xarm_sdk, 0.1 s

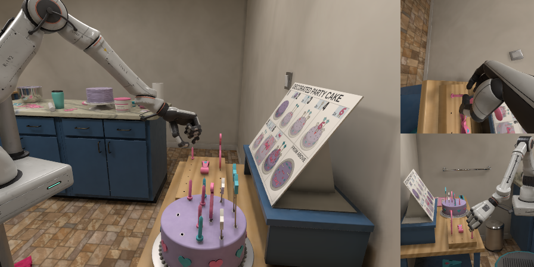R 471 563 963, 52 -15 -84, 41 91 9, 7, tips 25 46 155, 25 87 156, 9 61 105, -14 57 94, -30 56 85. Camera 827 -351 1306, -32 91 -28, 94 33 2
arm.set_servo_cartesian([471.2, 563.2, 962.6, 174.0, 32.1, 152.3])
arm.set_gripper_position(44)
arm.move_thumb(24.7, 45.7, 154.7)
arm.move_index(25.1, 87.0, 156.3)
arm.move_middle(9.3, 61.3, 105.1)
arm.move_ring(-14.2, 57.1, 93.8)
arm.move_little(-30.2, 55.7, 84.5)

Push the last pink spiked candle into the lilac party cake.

arm.set_servo_cartesian([473.2, 561.9, 957.6, 174.1, 31.4, 152.8])
arm.set_gripper_position(43)
arm.move_thumb(24.8, 45.6, 154.7)
arm.move_index(25.0, 86.6, 157.1)
arm.move_middle(9.2, 61.5, 104.5)
arm.move_ring(-14.3, 57.1, 93.3)
arm.move_little(-29.7, 55.8, 84.5)
